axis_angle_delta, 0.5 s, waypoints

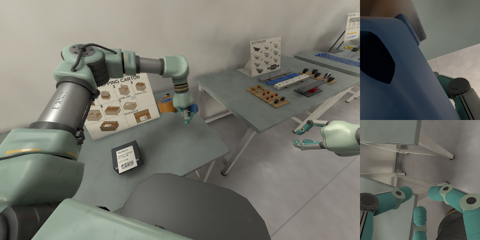R 451 -336 244, 56 15 -82, -79 -21 -58, 24, tips 0 -20 147, 18 10 146, -17 10 146. L 485 84 182, -25 -23 -94, 77 -64 -5, 26, tips 0 -1 137, -35 22 84, 17 11 89. Base. Head 14 45. Camera 104 19 591, 68 17 -71, 25 -97 0

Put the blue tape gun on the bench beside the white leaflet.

right position: 0.2 0.1 0.2; gripper: 2.4; thumb: 0.0 0.1 -0.1; index: -0.1 0.0 0.0; middle: 0.0 0.1 0.0
left position: 8.2 0.3 -8.9; rotation: 0.62 -0.77 0.16 2.3; gripper: 1.1; thumb: 0.0 -0.4 -0.2; index: 4.8 -3.3 -6.9; middle: -3.8 -2.3 -6.4
